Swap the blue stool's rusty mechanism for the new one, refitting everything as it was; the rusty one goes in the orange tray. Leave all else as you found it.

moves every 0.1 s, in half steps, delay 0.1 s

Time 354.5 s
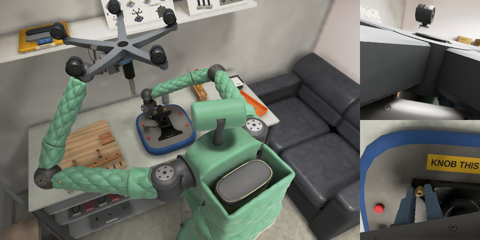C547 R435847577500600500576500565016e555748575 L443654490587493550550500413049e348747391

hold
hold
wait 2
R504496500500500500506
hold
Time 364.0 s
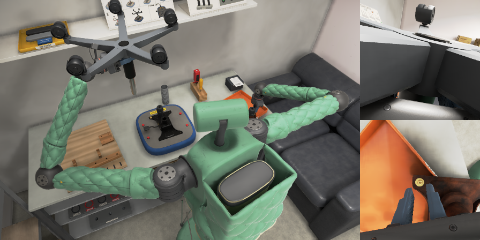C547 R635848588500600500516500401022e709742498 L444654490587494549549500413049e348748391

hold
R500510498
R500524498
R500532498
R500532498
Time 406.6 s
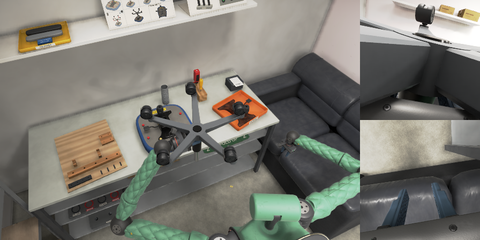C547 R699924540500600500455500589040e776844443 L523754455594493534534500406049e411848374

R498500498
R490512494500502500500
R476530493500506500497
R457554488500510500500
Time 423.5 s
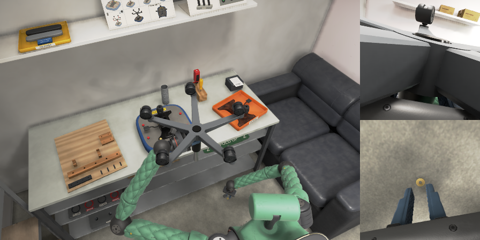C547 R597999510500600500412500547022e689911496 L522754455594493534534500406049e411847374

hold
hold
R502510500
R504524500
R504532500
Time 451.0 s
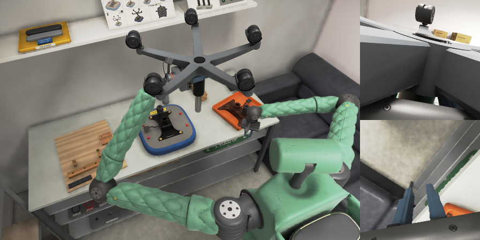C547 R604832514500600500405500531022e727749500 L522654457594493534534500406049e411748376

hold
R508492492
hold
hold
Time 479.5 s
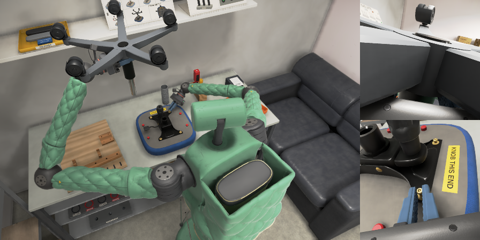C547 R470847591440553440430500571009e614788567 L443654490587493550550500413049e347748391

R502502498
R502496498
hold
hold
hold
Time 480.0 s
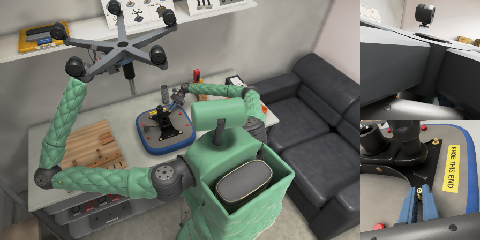C547 R470847591440553440430500571009e614788567 L443654490587493550550500413049e347748391

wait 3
R504496500
R504494500
R504496500
R504500499
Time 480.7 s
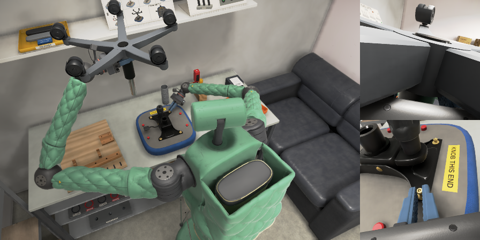C547 R471847591440553440430500571009e614788567 L443654490587493550550500413049e347748391

R504502499
R502496498
hold
hold
hold
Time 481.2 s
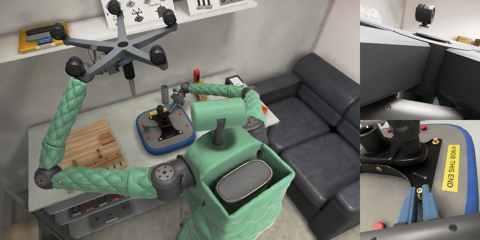C547 R471847591440553440430500571009e614788567 L443654490587493550550500413049e347748391

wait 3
R502496498
R500494498
hold
R500496498
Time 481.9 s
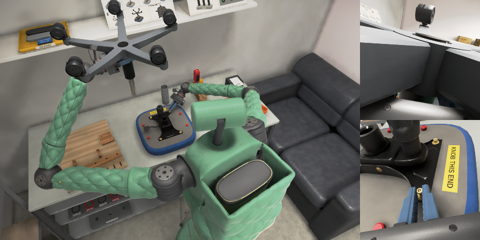C547 R470847591440553440430500571009e614788567 L443654490587493550550500413049e347748391

R500500498
R502502498
R504502499
R502496498
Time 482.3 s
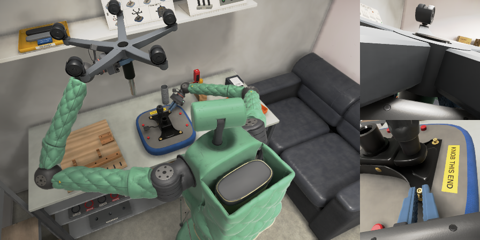C547 R470847591440553440430500571009e614789567 L443654490587493550550500413049e347748391

L506488499
R504494499
hold
hold
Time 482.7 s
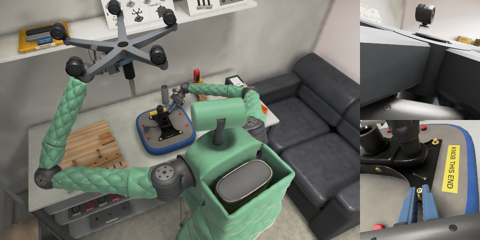C547 R470847591440553440430500571009e614789567 L443654490587493550550500413049e347748391

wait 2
R502496500
R504494502
hold
R504498500
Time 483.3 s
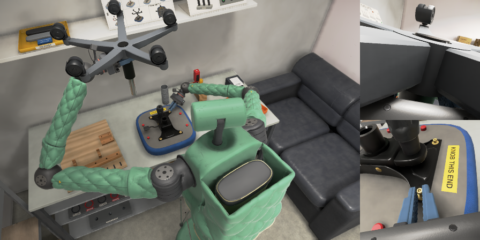C547 R470847592440553440430500571009e614789567 L443654490587493550550500413049e347748391

R502502498
R502504498
R502496498
hold
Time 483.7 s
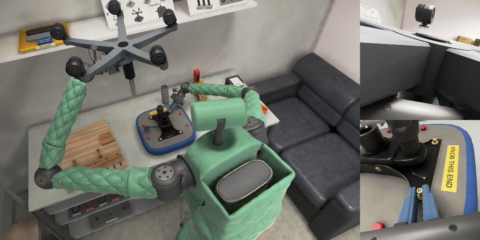C547 R470847592439553440430500571009e614789567 L443654490587493550550500413049e347748391

hold
L506488499
hold
hold
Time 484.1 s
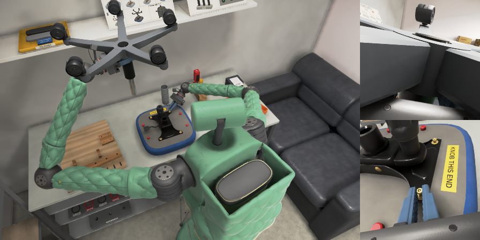C547 R470847592440553440430500571009e614789567 L443654490587493550550500413049e347748391

hold
R502494496
R505494495
R505496495
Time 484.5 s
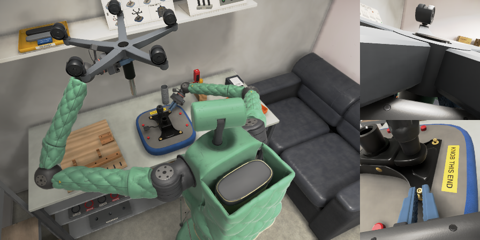C547 R470847591440553440430500571009e614789567 L444654490587493550550500413049e347748391

hold
R502500496
R502502498
R502504498
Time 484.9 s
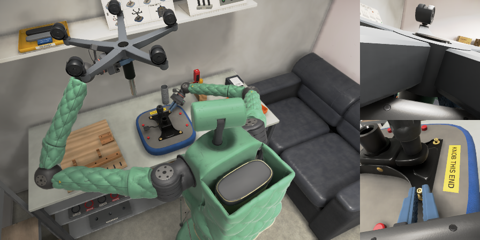C547 R471847591440553440430500571009e615789567 L443654490587493550550500413049e347748391

R502496498
hold
hold
L506488499
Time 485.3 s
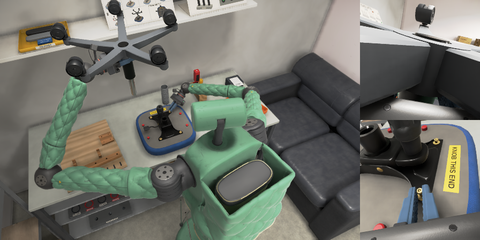C547 R470847591440553440430500571009e615789567 L443654490587493550550500413049e347748391

hold
hold
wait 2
R502498500
R500500500
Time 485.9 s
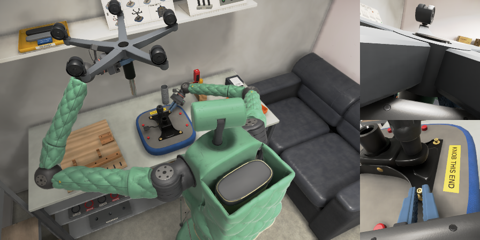C547 R471847591440553440430500571009e615789567 L444654490587493550550500413049e347748391

hold
R502504498
R504496499
hold
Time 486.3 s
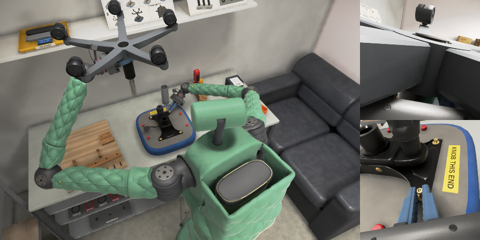C547 R470848591440553440430500571009e614789567 L444655490587493550550500413049e347748391

hold
R502496498 L506488497
hold
hold
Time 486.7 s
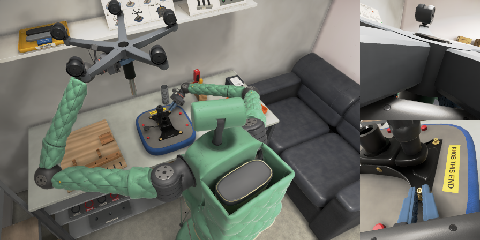C547 R470847591440553440430500571009e614789567 L444655490587493550550500413049e347748391

R502496498
R500494498
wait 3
R502498498
R502500498
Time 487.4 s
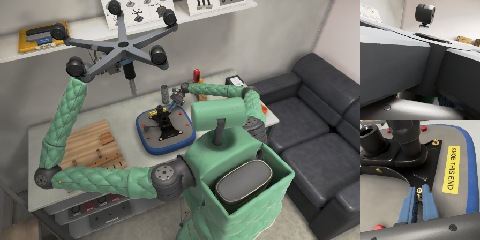C547 R470847591440553440430500571009e614789567 L444655490587493550550500413049e347748391

R504502499
hold
R502500498
R502500498
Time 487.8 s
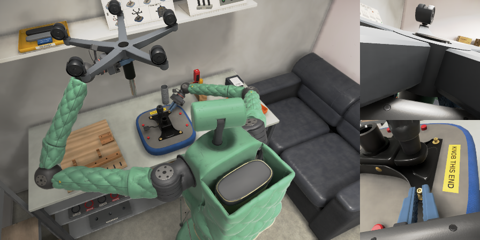C547 R470848591440553440430500571009e614789567 L444655490587493550550500413049e347748391

R502502498
hold
R502500498
hold
R502496498
hold
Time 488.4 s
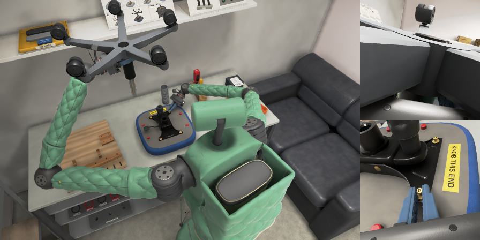C547 R470849591439553440430500571009e614790566 L444655490587493550550500413049e347748391

hold
hold
L506488497
hold
hold
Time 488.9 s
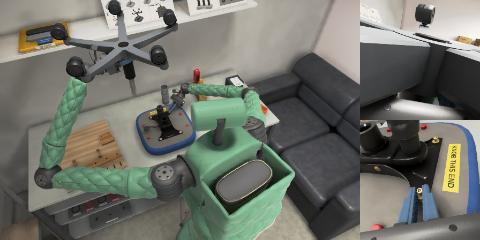C547 R470848591440553440430500571009e614790566 L444655490587493550550500413049e347748391

R504496500500500500504
hold
hold
hold
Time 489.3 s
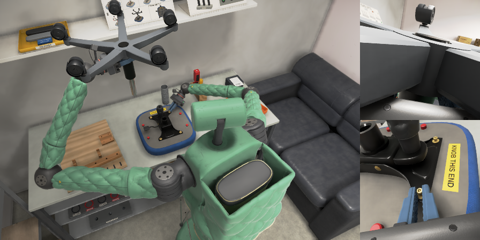C547 R470848591440553440430500571009e614789566 L444655490587493550550500413049e347748391

hold
hold
hold
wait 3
R504476500502500500500
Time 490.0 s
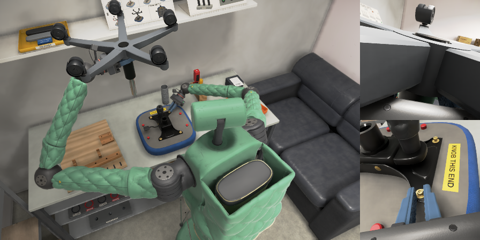C547 R470848591440553440430500571013e614789566 L444655490587493550550500413049e347748391

R509454507506496501514
R527434530516488498500
R544422554529478496530
R555412573541472497500
